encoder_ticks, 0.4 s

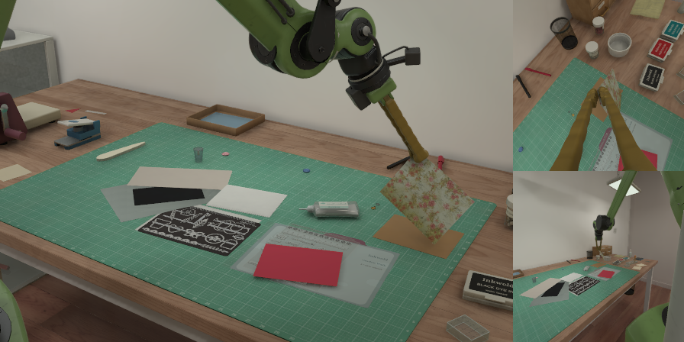R joints -6 25 132 -15 57 -153, 840 28 176, 55 -16 -82, -28 -96 0, 2. Torso joints 173. Camera 121 -752 593, 42 81 -41, 89 -46 0
1978,2335,3546,1874,2701,307,2,173

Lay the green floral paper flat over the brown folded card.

1986,2349,3557,1882,2698,292,6,173
